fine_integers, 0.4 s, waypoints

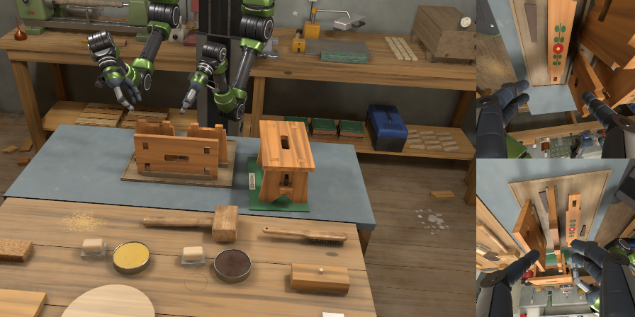R 693 -74 1135, -10 51 -86, -98 -20 0, 48, tips 0 -33 145, 12 32 146, -12 32 146. L 555 70 1080, 25 -40 -88, 96 21 18, 82, tips 0 50 146, 12 -49 147, -12 -49 147. Base. Camera 1951 661 1882, -80 -21 -57, -28 96 4
69290,-7449,113509,-21224,17254,5911,4812,0,-3330,14515,1152,3192,14649,-1152,3191,14649,55490,7011,107966,17189,20430,-2032,8183,0,5012,14591,1151,-4881,14701,-1152,-4881,14701,0,0,0

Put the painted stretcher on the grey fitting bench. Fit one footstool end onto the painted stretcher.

69299,-5941,108480,-21329,17099,5992,4832,0,-3351,14519,1151,3155,14638,-1151,3155,14638,58413,6181,96240,17751,22273,-3445,8243,0,5039,14590,1152,-4918,14699,-1152,-4918,14699,-6,5,-3
